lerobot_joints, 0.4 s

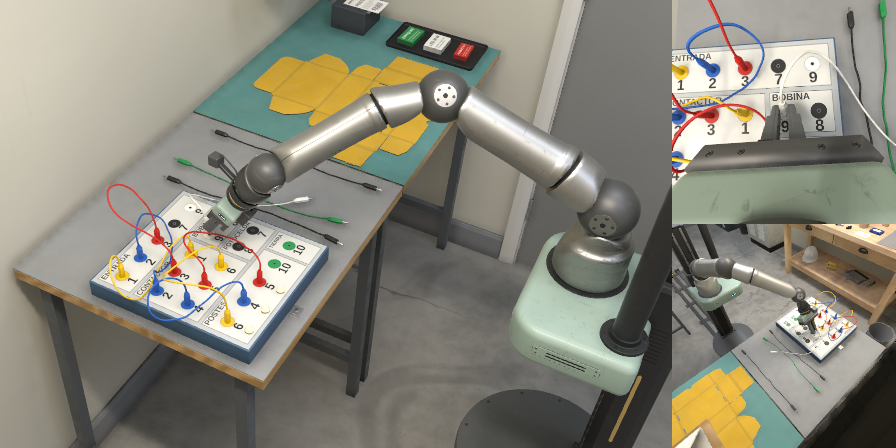R joints -2 62 40 69 104 -41 66, 770 257 76, 58 2 -82, 3 -100 0, 10. Torso joints 493. Camera -1 1363 1284, 30 -68 -67, -89 -45 6
{"j1.pos": -1.9, "j2.pos": 61.8, "j3.pos": 40.2, "j4.pos": 68.9, "j5.pos": 103.8, "j6.pos": -41.4, "j7.pos": 66.1, "grip.pos": 9, "t1.pos": 492.6}

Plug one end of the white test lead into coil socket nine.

{"j1.pos": -2.1, "j2.pos": 65.7, "j3.pos": 42.0, "j4.pos": 64.3, "j5.pos": 107.7, "j6.pos": -44.7, "j7.pos": 60.0, "grip.pos": 0, "t1.pos": 491.9}
